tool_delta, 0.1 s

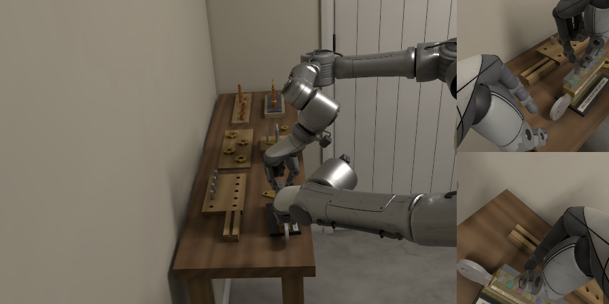R 71 676 1065, 0 100 1, -100 0 -1, 1, tips 16 37 134, 18 59 136, 7 48 69, -11 46 60. L 98 674 924, 19 91 37, 88 0 -47, 12, tips 15 -31 134, 16 -71 136, 7 -47 80, -11 -44 71. Base. Camera 810, -5 46 89, 99 10 0

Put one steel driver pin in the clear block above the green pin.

R500500510500500500499t501512496i501488495m500500500r500500500 L500500500500500500499t500500500i499501499m500500500r500500500 B500500500
